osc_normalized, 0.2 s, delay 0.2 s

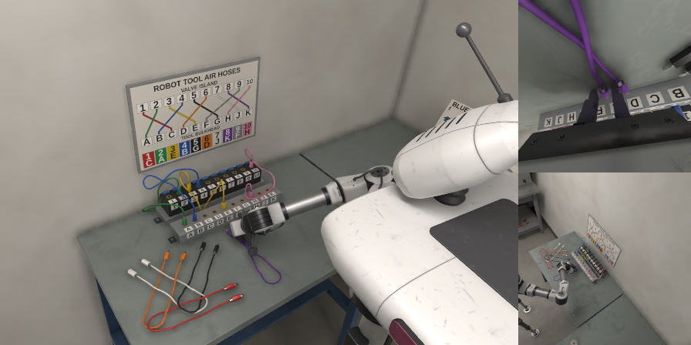R 771 68 17, 64 -3 -77, 5 100 0, 24. Base. Camera -142 542 1025, 69 -41 -60, -47 -88 6

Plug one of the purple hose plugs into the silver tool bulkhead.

[0.000, 0.000, 0.000, 0.000, 0.000, 0.000, 1.00, 0.000, 0.000, 0.000]
